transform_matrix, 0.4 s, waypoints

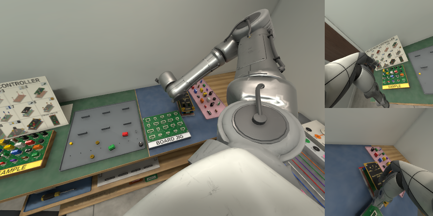R 482 -476 96, 0 0 -100, 5 -100 0, 14, tips 16 29 122, 18 72 123, 7 47 80, -11 44 71. L 580 345 417, 0 0 -100, -100 0 0, 104, tips 9 10 133, 25 -112 135, 6 -113 135, -11 -113 131. Base. Head -39 48. Camera 116 -50 638, 51 -42 -75, -63 -77 0
right matrix: 0.999 0.047 -0.001 0.482 0.047 -0.999 -0.004 -0.476 -0.002 0.004 -1.000 0.096; gripper: 0.014; thumb: 0.016 0.029 0.122; index: 0.018 0.072 0.123; middle: 0.007 0.047 0.080; ring: -0.011 0.044 0.071
left matrix: 0.001 -1.000 -0.003 0.580 -1.000 -0.001 0.000 0.345 0.000 0.003 -1.000 0.417; gripper: 0.104; thumb: 0.009 0.010 0.133; index: 0.025 -0.112 0.135; middle: 0.006 -0.113 0.135; ring: -0.011 -0.113 0.131
base: 0.000 0.000 0.000
head: -0.686 0.844

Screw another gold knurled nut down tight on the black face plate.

right matrix: 0.853 0.521 0.005 0.530 0.521 -0.853 0.001 -0.329 0.005 0.001 -1.000 0.094; gripper: 0.015; index: 0.017 0.072 0.123
left matrix: 0.001 -1.000 -0.003 0.580 -1.000 -0.001 -0.001 0.345 0.001 0.003 -1.000 0.417
base: 0.000 0.000 0.001
head: -0.684 0.844
